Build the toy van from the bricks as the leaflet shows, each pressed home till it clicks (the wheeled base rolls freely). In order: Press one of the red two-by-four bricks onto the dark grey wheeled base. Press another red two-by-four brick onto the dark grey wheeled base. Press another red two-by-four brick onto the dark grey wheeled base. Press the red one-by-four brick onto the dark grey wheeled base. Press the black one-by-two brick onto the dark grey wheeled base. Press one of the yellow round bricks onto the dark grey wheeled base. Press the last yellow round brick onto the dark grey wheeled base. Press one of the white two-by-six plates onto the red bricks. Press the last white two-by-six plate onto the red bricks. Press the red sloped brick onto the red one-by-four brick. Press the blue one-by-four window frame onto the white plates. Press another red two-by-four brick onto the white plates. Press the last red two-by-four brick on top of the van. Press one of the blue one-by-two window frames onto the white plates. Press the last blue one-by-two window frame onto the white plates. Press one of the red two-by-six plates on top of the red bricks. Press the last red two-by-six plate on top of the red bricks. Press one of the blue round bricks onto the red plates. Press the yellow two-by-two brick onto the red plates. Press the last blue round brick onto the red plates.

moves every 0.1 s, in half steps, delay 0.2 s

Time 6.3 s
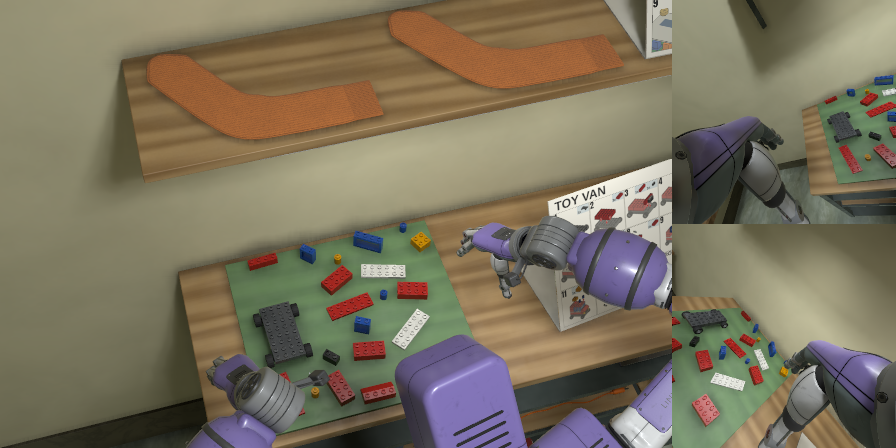C554 R565835468500600500440500580096t515488623i521606624m504606625r487607622e642783407 L462820397500600500560500420096t515512623i521394624m504394625r487393622e440799317

hold
E490496
E465485
E431469
E399455
E381447
E380447
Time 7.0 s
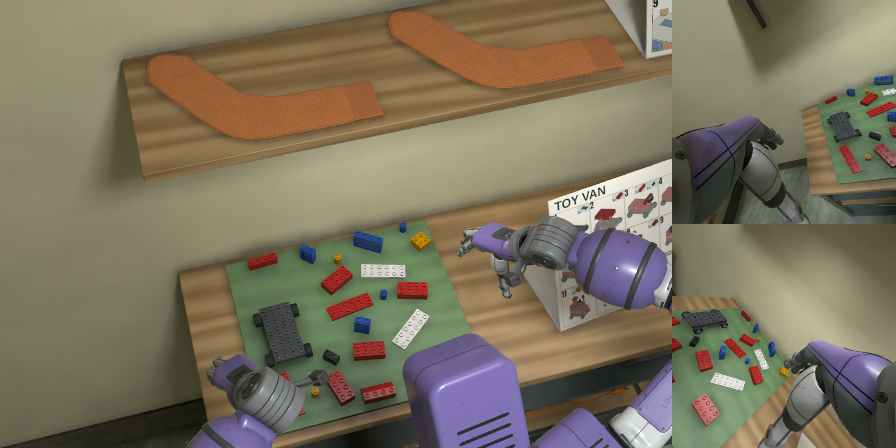C554 R565835468500600500440500580096t515488623i521606624m504606625r487607622e642783407 L462820397500600500560500420096t515512623i521394624m504394625r487393622e440799317

E399455
E432469
hold
hold
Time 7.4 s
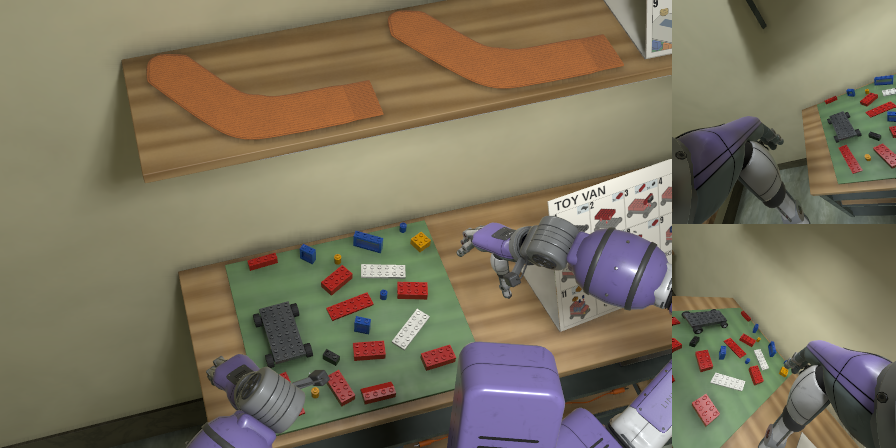C554 R565835468500600500440500580096t515488623i521606624m504606625r487607622e642783407 L462820397500600500560500420096t515512623i521394624m504394625r487393622e440799317

hold
hold
hold
hold
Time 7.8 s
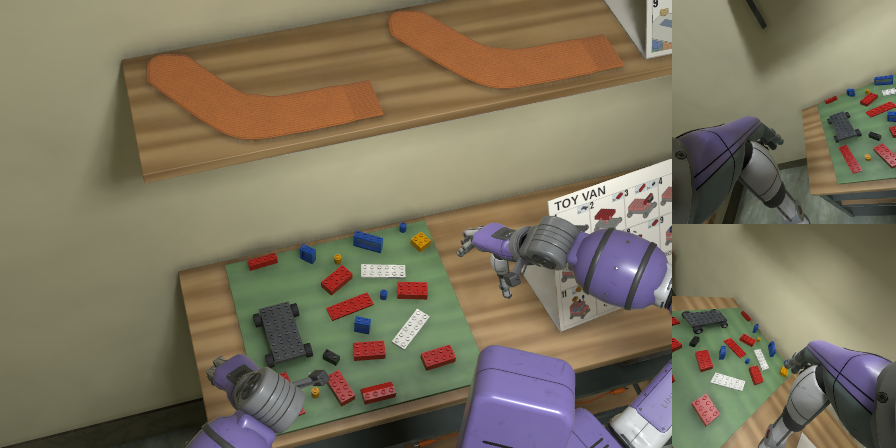C554 R565835468500600500440500580096t515488623i521606624m504606625r487607622e642783407 L462820397500600500560500420096t515512623i521394624m504394625r487393622e440799317

hold
R502502499
R507506496498500501500
R514514492497498503500e521528501
R519524485495494503500e532548502
R517534479493490504500e536564505
R511542470491486504500e535574507
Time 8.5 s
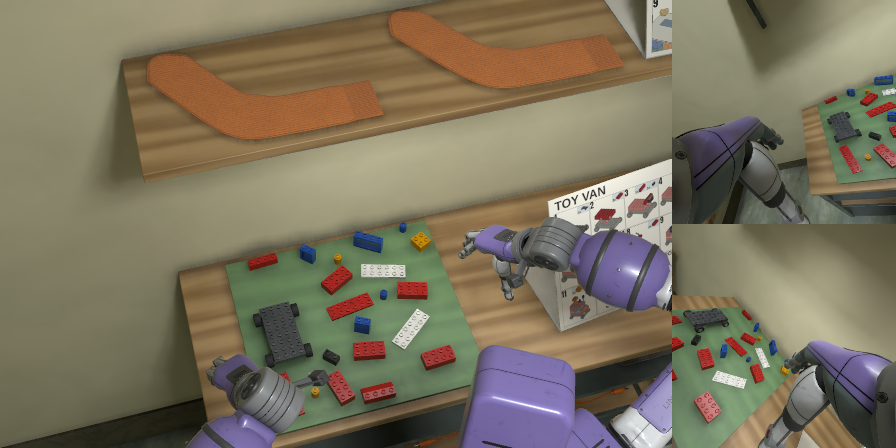C554 R567837467499600498439500579096t515488623i521606624m504606625r487607622e646788407 L462820397500600500560500420096t515512623i521394624m504394625r487393622e440799317

R496548462491480504500e531588515
R478550454491472506500e519598524
R459548447493466506500e503602534
R443542441497460503500e488596542
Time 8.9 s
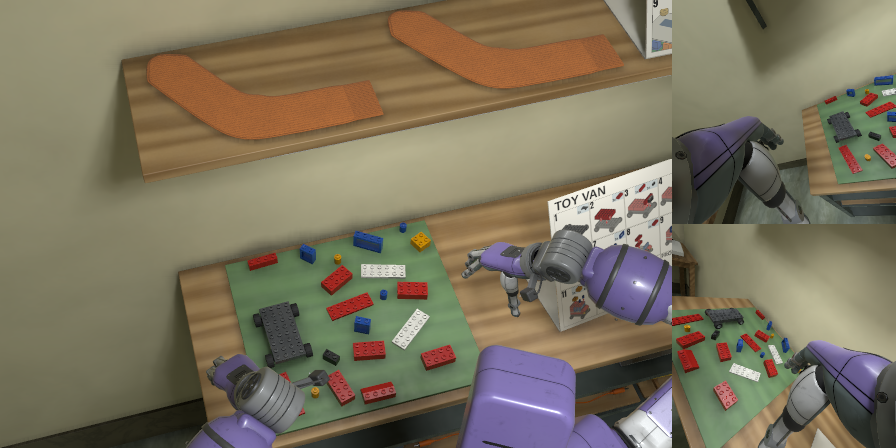C554 R567847458495600491428502569096t515488623i521606624m504606625r487607622e652805409 L462820397500600500560500420096t515512623i521394624m504394625r487393622e440800317

R431532436502456501500
R427522435504454501500e458580553 Le500502500
R429514436508454500500e448564553
R433504441512456499500e445546550
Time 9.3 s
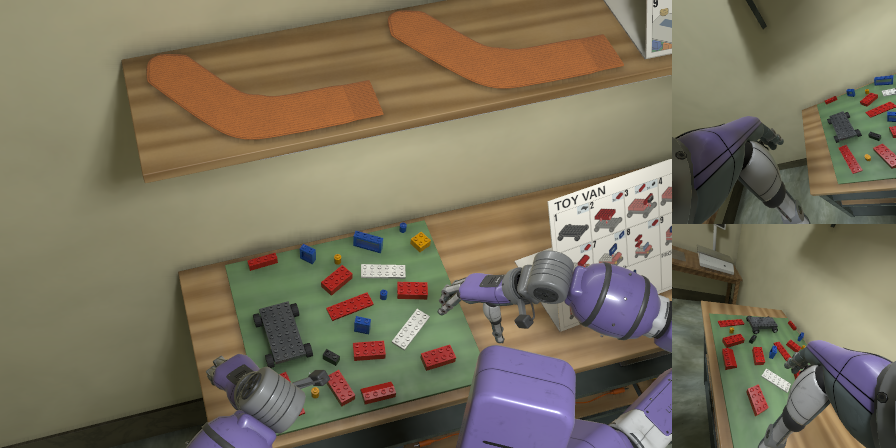C554 R556854447496599490412501548096t515488623i521606624m504606625r487607622e647824419 L462820397500600500560500420096t515512623i521394624m504394625r487393622e440800317

R445502448512462497500e449532542
R458498459510470497500e457516532
R472498472508480498500e468506521
R486498485504490501500e486500508
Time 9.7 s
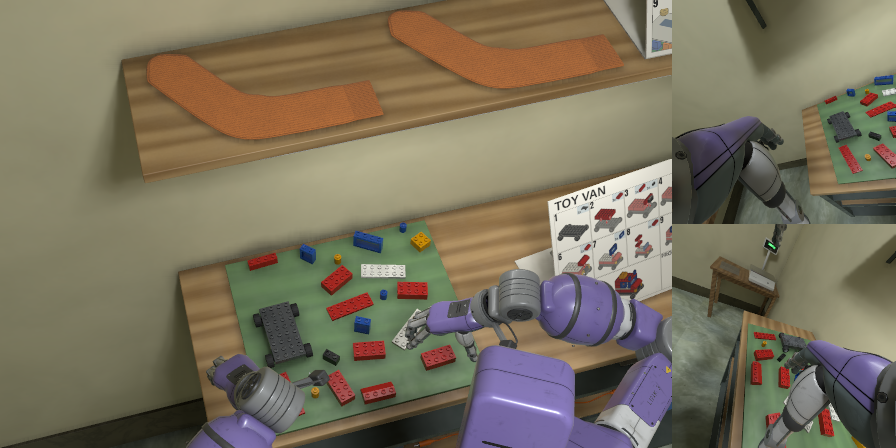C554 R542855435500600498402500518096t515488623i521606624m504606625r487607622e636831428 L462820397500600500560500420096t515512623i521394624m504394625r487393622e440800318

Re499504502
R502500499500500500500
hold
hold
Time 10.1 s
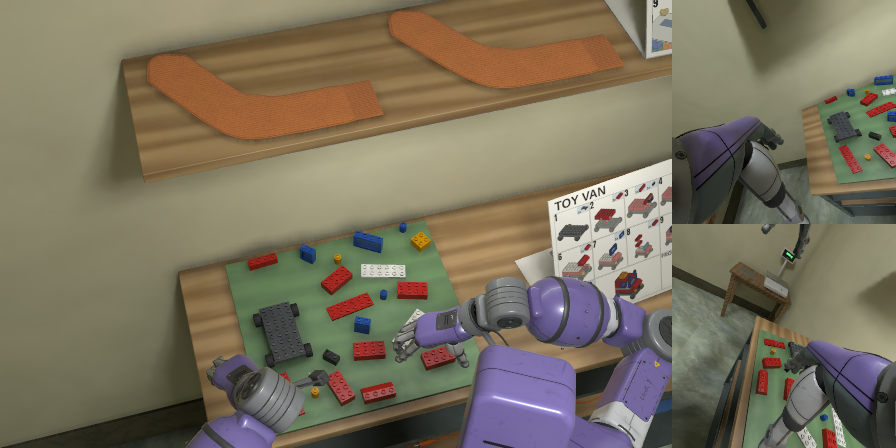C554 R540855433500600500401500514096t515488623i521606624m504606625r487607622e634832429 L462820397500600500560500420096t515512623i521394624m504394625r487393622e440800318

E505503
E524514
E556532
E590552
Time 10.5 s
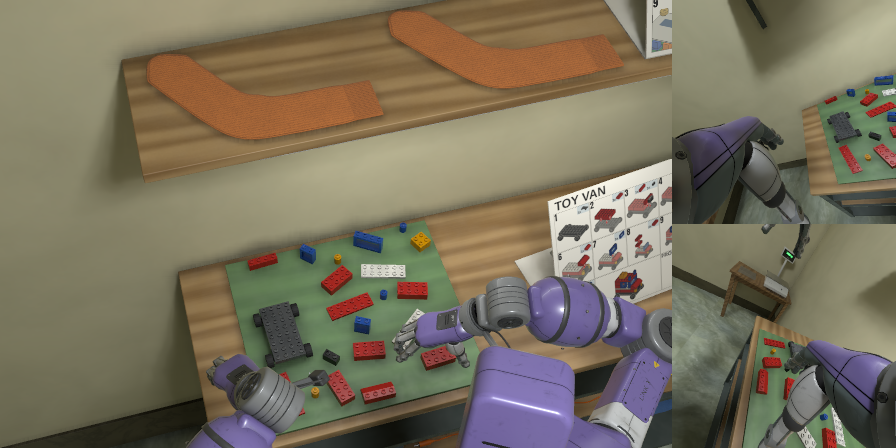C554 R540855433500600500401500514096t515488623i521606624m504606625r487607622e634832429 L462820397500600500560500420096t515512623i521394624m504394625r487393622e440800318

E619569
E635578
E636579
E619569
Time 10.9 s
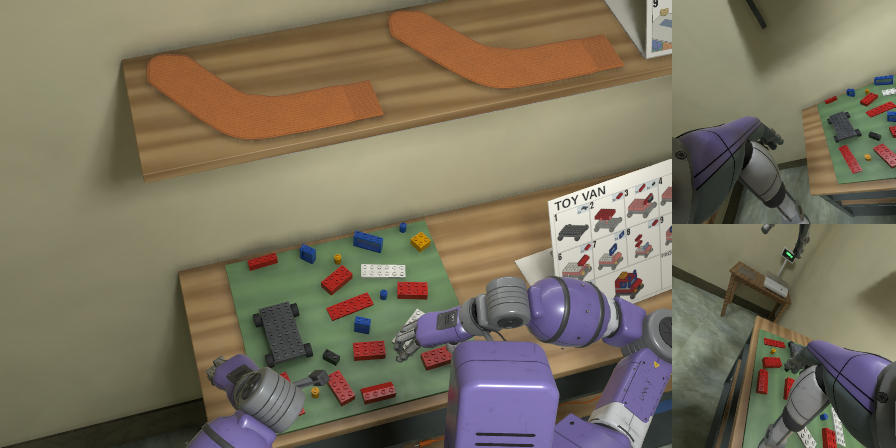C554 R540855433500600500401500514096t515488623i521606624m504606625r487607622e634832429 L462820397500600500560500420096t515512623i521394624m504394625r487393622e440800318

E590552
hold
hold
hold
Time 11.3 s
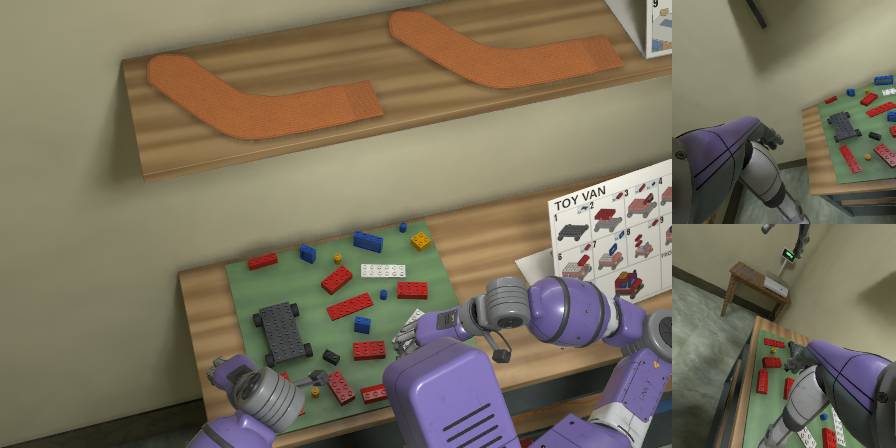C554 R540855433500600500401500514096t515488623i521606624m504606625r487607622e634832429 L462820397500600500560500420096t515512623i521394624m504394625r487393622e440800318

hold
hold
hold
hold
B502500498
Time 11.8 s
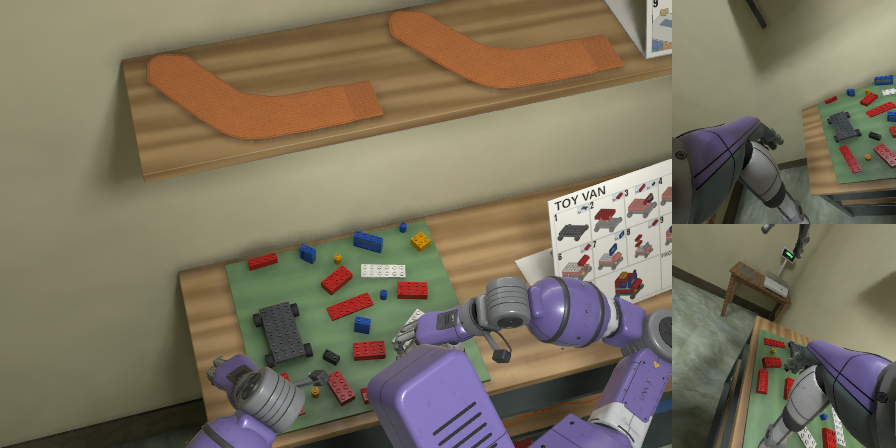C554 R540855433500600500401500514096t515488623i521606624m504606625r487607622e634832429 L462820397500600500560500420096t515512623i521394624m504394625r487393622e440800318

B510500488
R499500502 B524499472
B540497455
B552496441
B559495433
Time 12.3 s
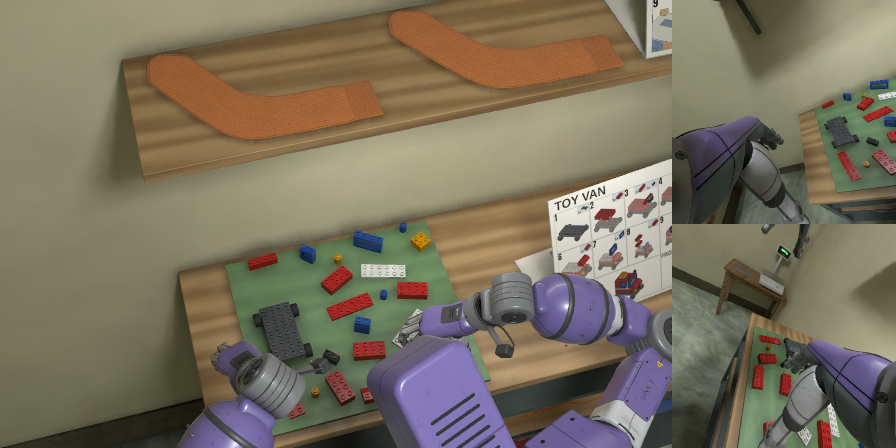C554 R545855444500600500403500523096t515488623i521606624m504606625r487607622e637832431 L463819415500600500553500415096t515512623i521394624m504394625r487393622e435800334

B562494429
B560494432
B554495439
B544497450
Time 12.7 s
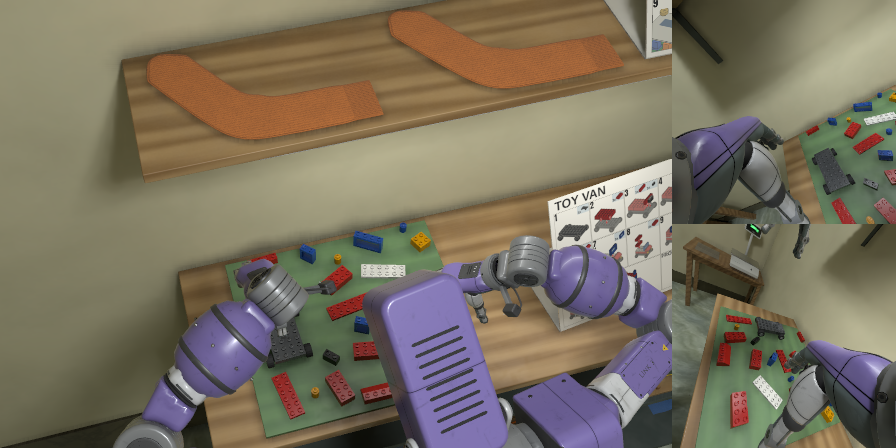C554 R555855465500600500408500539096t515488623i521606624m504606625r487607622e645832437 L470820451500600500538500407096t515512623i521394624m504394625r487393622e428800379

B529498466
B513499484
hold
hold
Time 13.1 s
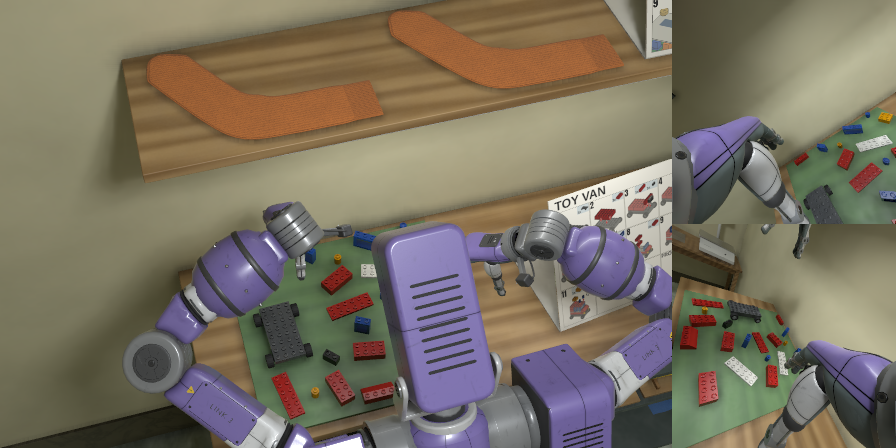C554 R564855477500600500413500549096t515488623i521606624m504606625r487607622e650832439 L478820472500600499527499404096t515512623i521394624m504394625r487393622e428800405

hold
hold
hold
hold
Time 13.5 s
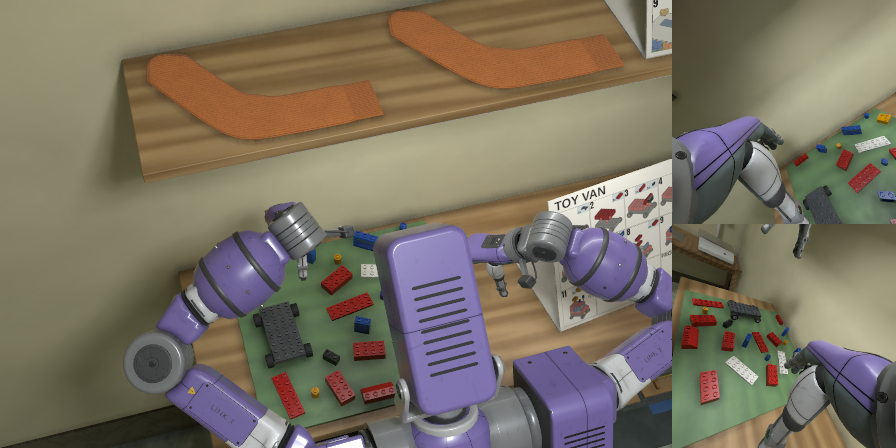C554 R564855476500600500413500548096t515488623i521606624m504606625r487607622e650832439 L478820471500600500528500404096t515512623i521394624m504394625r487393622e428800404

hold
R500496500 L500496500e502508509
R500482500e493504504 L500482500e505522526
R500464500e488502507 L501464498e510524538
R500454500e485494508 L500454500e516516540
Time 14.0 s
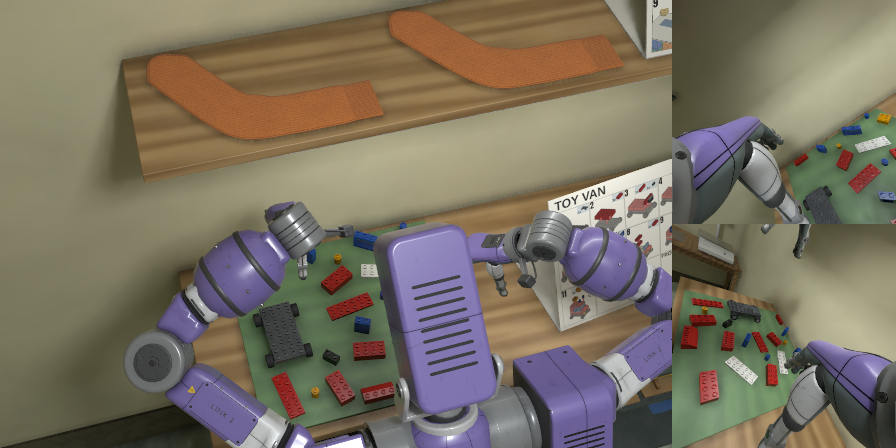C554 R564854476500600500413500548096t515488623i521606624m504606625r487607622e650832439 L478819471500600500528500404096t515512623i521394624m504394625r487393622e429802407

R500454500e486486506 L500456500e519510537
R500464500e488492507 L499464502e522512533
R499482502e488502505 Le517516528
Re493510504
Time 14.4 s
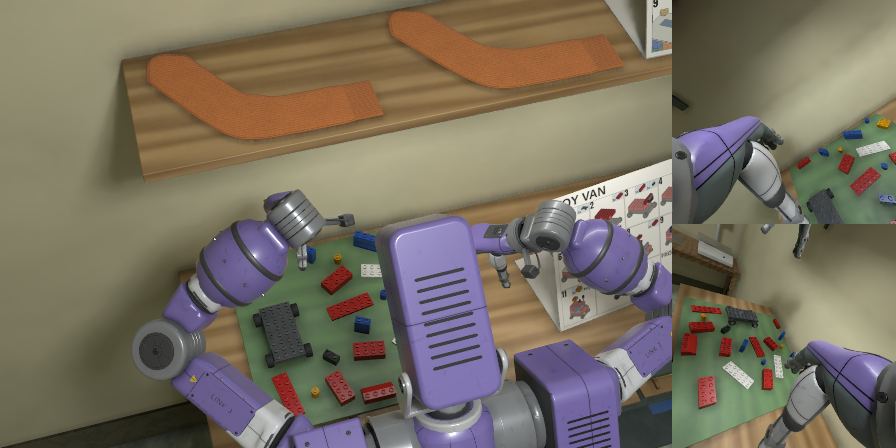C554 R564845476500600500413500548096t515488623i521606624m504606625r487607622e647830440 L478810470500600500528500404096t515512623i521394624m504394625r487393622e432804414

hold
hold
hold
hold
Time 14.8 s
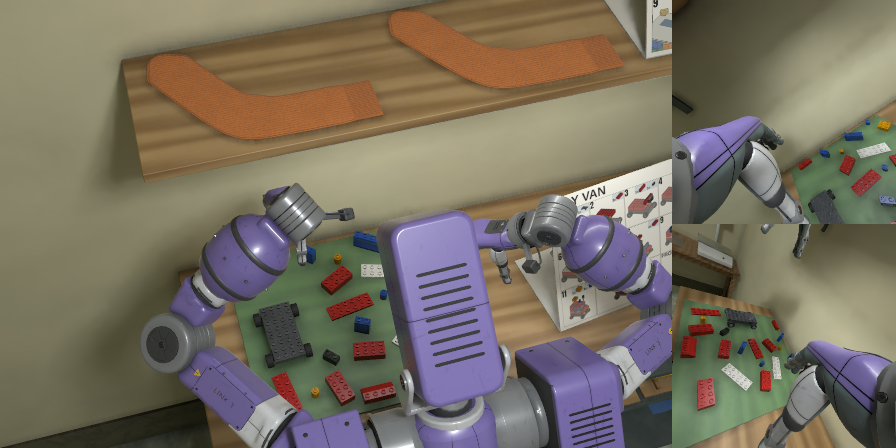C554 R564844476500600500413500549096t515488623i521606624m504606625r487607622e646831441 L478809471500600500528500404096t515512623i521394624m504394625r487393622e433806416

hold
Li501500500r500513502
Li502500500m501500500r500540494
Li502500500m502500500r502561468
Lr503551450
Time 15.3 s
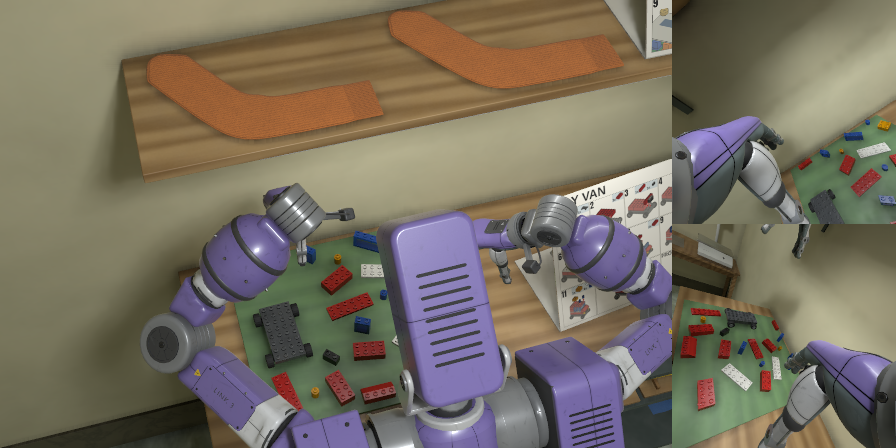C554 R564844476500600500413500548096t515488623i521606624m504606625r487607622e646831441 L478809471500600500528500404096t515512623i522395624m505394625r487423620e433806416

Lr503524453
hold
hold
L506522493500512500500t500499500i501503501m500501500e485502481
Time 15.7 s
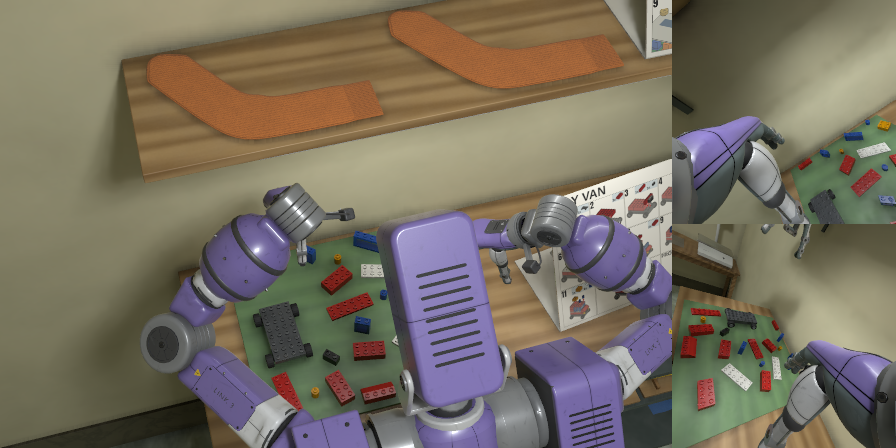C554 R564844476500600500413500548096t515488623i521606624m504606625r487607622e646831441 L478809471500600500528500404096t515512623i523394624m506394625r490460568e433806416

L514546487500524500500t500494501i501510501m500507500e471506463
L520564489500532500500t500488501i500515501m500512500e466516457
L527570493500536500500t500485501i500512500m500512500e477530471
L533576495498538499500t500487500i500511500m500512500e485542481
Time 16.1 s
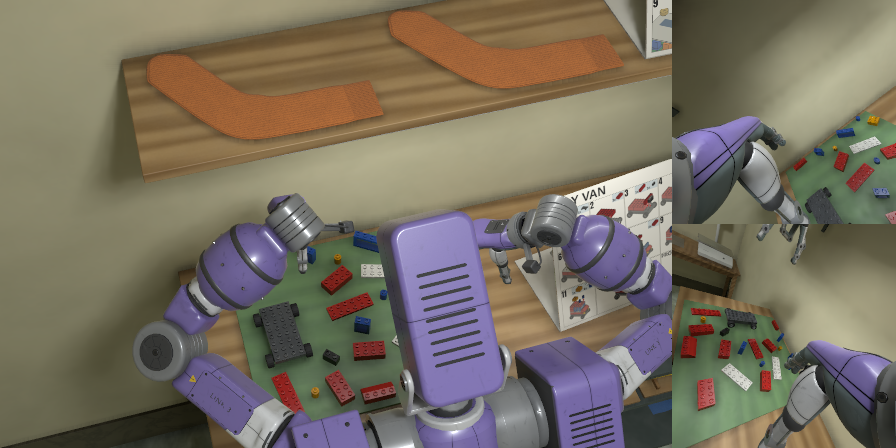C554 R564844476500600500413500548096t515488623i521606624m504606625r487607622e646831441 L481818469500600500511500401083t515503624i524407626m506403625r490460567e429807410

L534572491501538498500t500488500i500511500m500512500
L533570480501538498500t500486500i500511500m500512500
L530564467500536500500t500488500i500506500m500512500
L527560456500536500500t500496500i500505500m500505500e489546472
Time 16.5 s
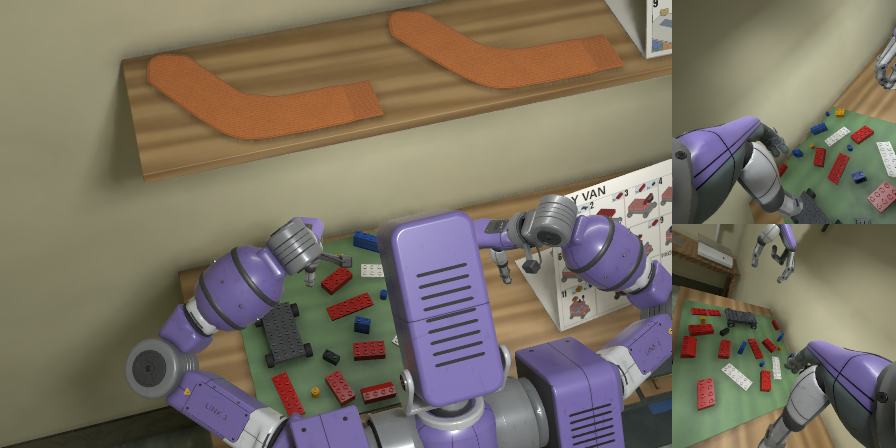C554 R564844476500600500413500548096t515488623i521606624m504606625r487607622e646831441 L488833466500600500484500401052t515487624i524421626m506418625r490460567e426816406

L524556451500538500500t500498500m500505500e487542465
L521556448498538499500t500498500m500502500r500499499
L519556447498538499500t501487498i499507499m500507498r500500498
L517558449499536498500t500499500i500502500m500501500r500499500
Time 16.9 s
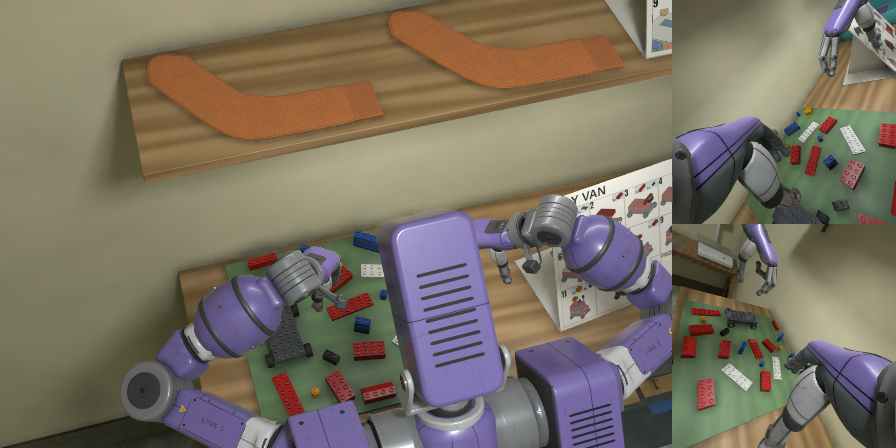C554 R564844476500600500413500548096t515488623i521606624m504606625r487607622e646831441 L493845456499600500458500409043t515482624i524424626m506424625r490460566e423825399

L517560449501538498500i500499500r500500501
L514562450500538500500r500500501
L511564453500538500500
L510568459498536499500
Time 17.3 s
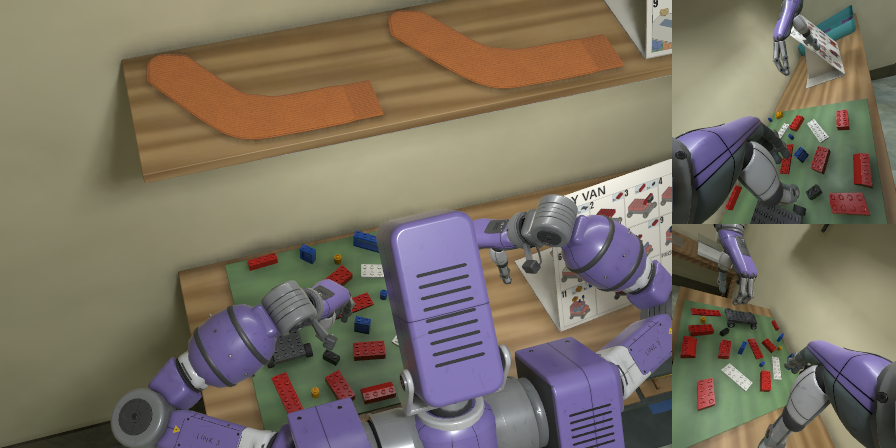C554 R564844476500600500413500548096t515488623i521606624m504606625r487607622e646831441 L496856446500600500438500422041t515481624i523425625m506425625r490460566e420830389

L509572463498536499500
L507580469500532500500
L505584474500528500500
L503576482500520500500
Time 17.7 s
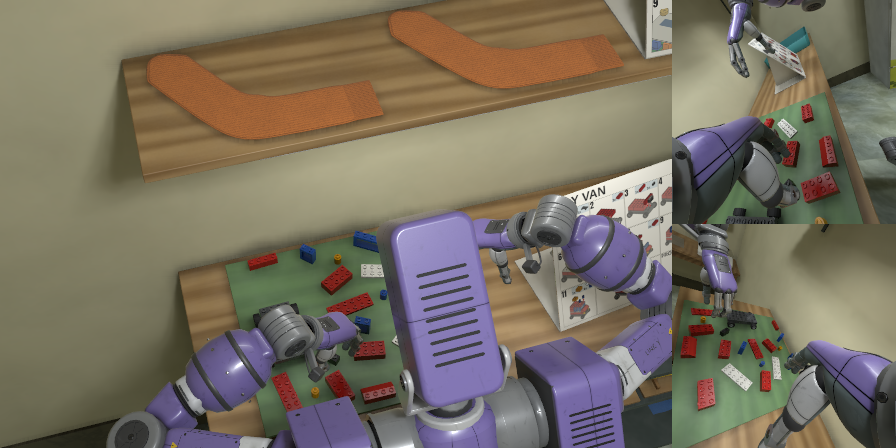C554 R564844476500600500413500548096t515488623i521606624m504606625r487607622e646831441 L497871439500600500420500440042t515482624i524424625m506425625r490460566e419835381

L500558492500512500500
L499534498500506500500
L500512500
hold
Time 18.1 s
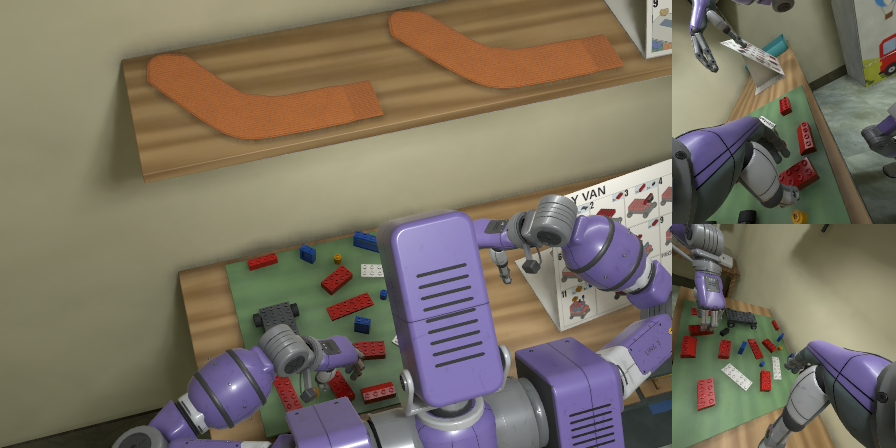C554 R564844476500600500413500548096t515488623i521606624m504606625r487607622e646831441 L498883436500600500414500448042t515482624i524424625m506425625r490460566e420839377

hold
hold
L504504501
L508508502500502500500
L505514504
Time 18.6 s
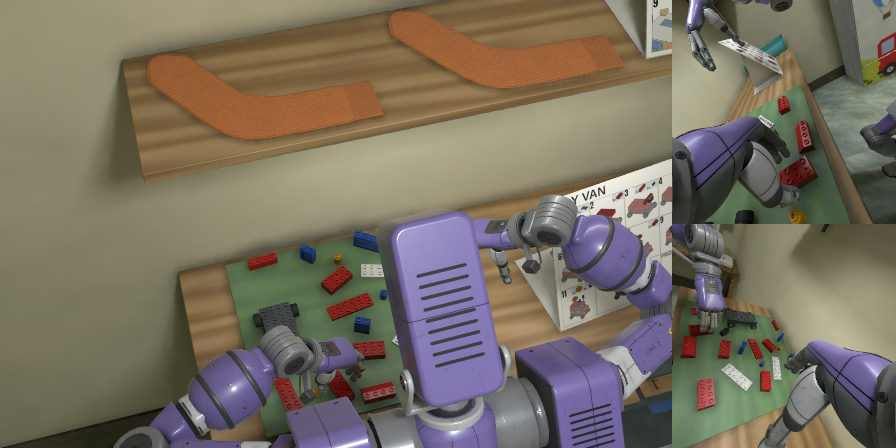C554 R564844476500600500413500548096t515488623i521606624m504606625r487607622e646831441 L498884436500600500414500448042t515482624i524424625m506425625r490460566e420839378

L501516502e499500502
L500516500
L500516500t500496500i500503500m500503500
L500516500t500491500i500508500m500508500
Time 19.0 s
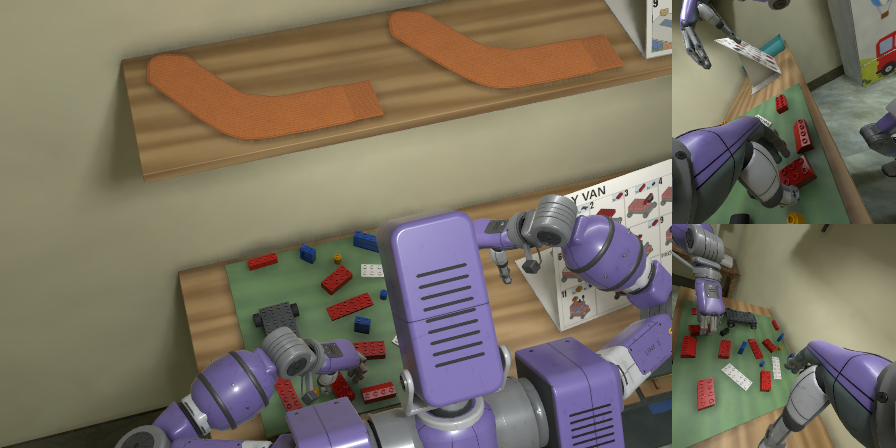C554 R564844476500600500413500548096t515488623i521606624m504606625r487607622e646831441 L499887437500600500414500449042t515482624i524424625m506425625r490460566e421840378

L500512500t500487500i500512500m500512500
Lt500488500i500512500m500512500
Lt500499500i500502500m500501500
Lt501493498i499502499m500502498r500500499
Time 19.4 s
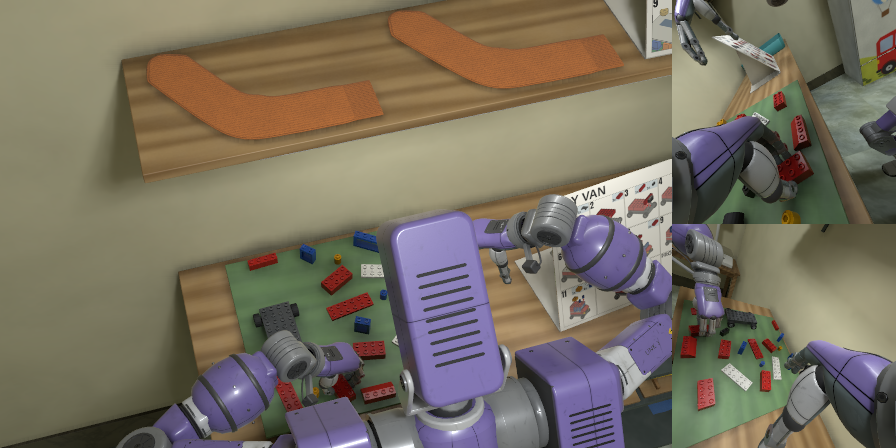C554 R564844476500600500413500548096t515488623i521606624m504606625r487607622e646831441 L499889437500600500414500449027t515475625i524433626m506433626r490460566e421841378

Lt501487496i499504498m500504497r500500497
Lt502484495i499506498m500506497
Lt501486496r500500497
Lt501485496i499509498m500509497r500500497
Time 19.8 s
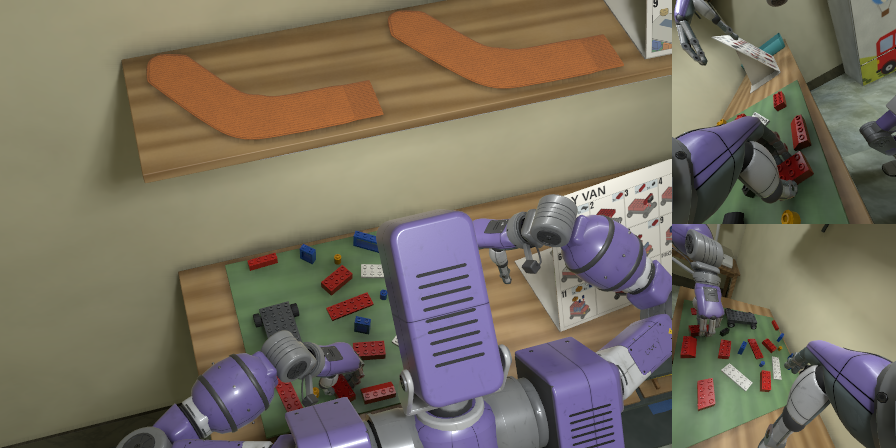C554 R564844476500600500413500548096t515488623i521606624m504606625r487607622e646831441 L499889437500600500414500449027t515474624i524432626m506432625r490460564e421841378

Lr500500497
L500496500r500500497
L497476503
L490454512500504500500i499508498r500499497
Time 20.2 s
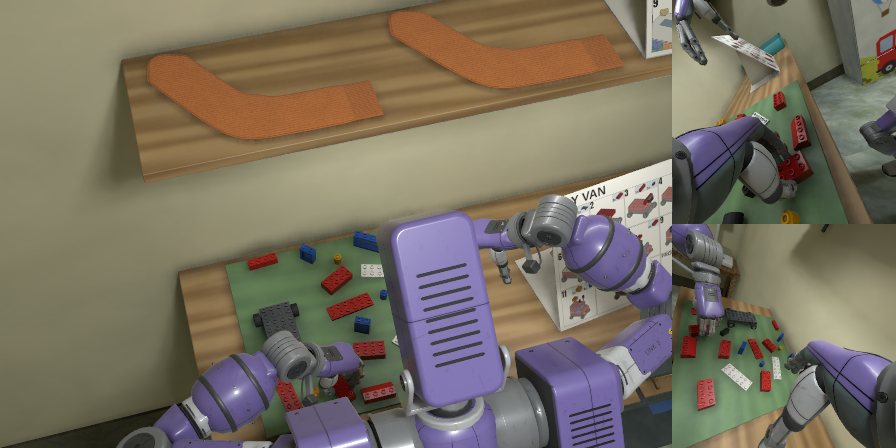C554 R564844476500600500413500548096t515488623i521606624m504606625r487607622e646831441 L499888437500600500414500449027t515474624i524433626m506432625r490460560e421841378

L469450537500510500500
L445458563500516500500
L431468580500518500500r500499498
R500500500 L428474585500520500500
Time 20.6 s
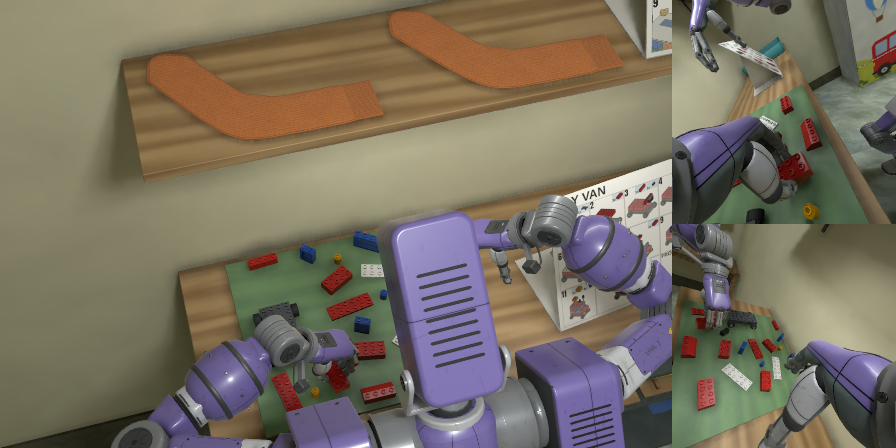C554 R564844476500600500413500548096t515488623i521606624m504606625r487607622e646831441 L493880444500600500411500455027t515474624i524433626m506433625r490459557e420837381

L430482584499520502500
L434490579501518502500m499508498r499499499
L445504563502512501500
L460514545500506500500
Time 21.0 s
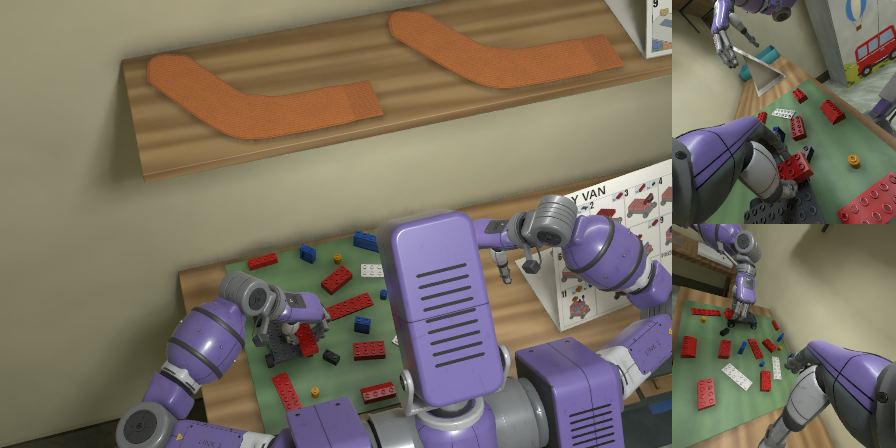C554 R564844476500600500413500548096t515488623i521606624m504606625r487607622e646831441 L478876461500600500405500468027t515474624i524433626m506432625r490458556e423837391

L479512523
hold
L498500499501500502500
L501500498
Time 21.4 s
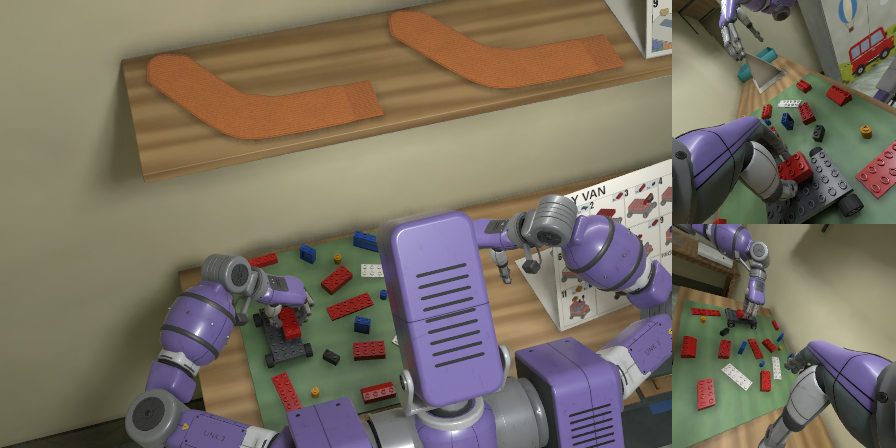C554 R564844476500600500413500548096t515488623i521606624m504606625r487607622e646831441 L473878467500600500405500470027t515474624i524433626m506433626r489457555e424838395

L500502500
L500508500
L500514500500502500500
L501514498
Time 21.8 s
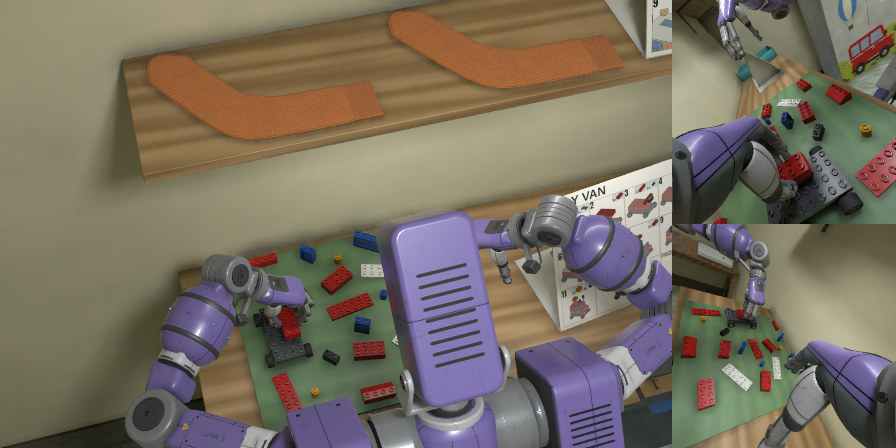C554 R564844476500600500413500548096t515488623i521606624m504606625r487607622e646831441 L473878467499600500405499470027t515474624i524433626m506433626r489457555e424838394

L500510500
hold
hold
hold
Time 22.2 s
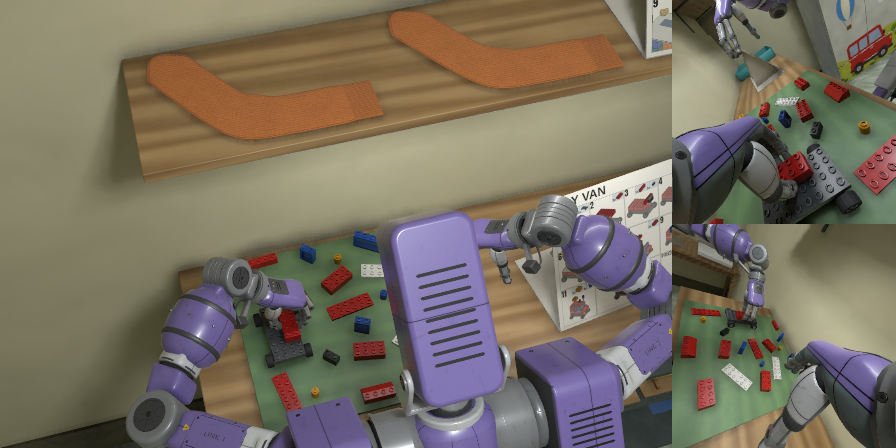C554 R564844476500600500413500548096t515488623i521606624m504606625r487607622e646831441 L473880467499600500404499471027t515474624i524433626m506433626r489457555e425839394

L500500500
L500496500e496492499
hold
hold
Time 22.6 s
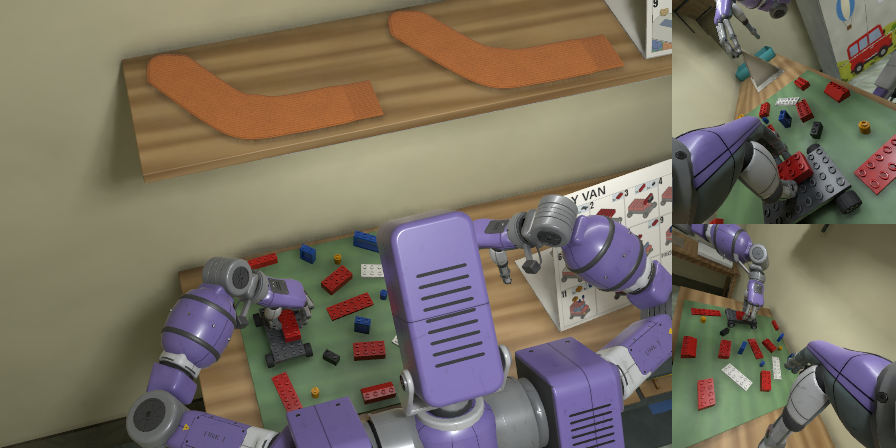C554 R564844476500600500413500548096t515488623i521606624m504606625r487607622e646831441 L473880467499600500404499471027t515474624i524433626m506433626r489457555e424839394

L502502501
L502506501
hold
hold
